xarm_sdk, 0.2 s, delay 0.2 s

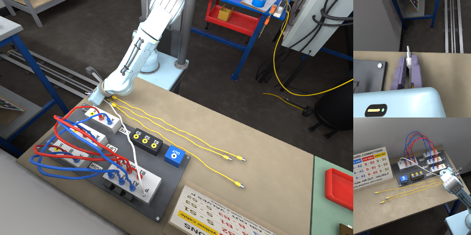R 471 -27 14, 15 -79 -60, -98 -19 0, 12. Camera 833 500 665, -54 -17 -82, -43 90 9
arm.set_servo_cartesian([470.7, -27.0, 13.8, 179.9, -53.3, -79.1])
arm.set_gripper_position(142)

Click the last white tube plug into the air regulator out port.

arm.set_servo_cartesian([468.6, -23.2, 33.1, 182.0, -50.9, -82.7])
arm.set_gripper_position(84)
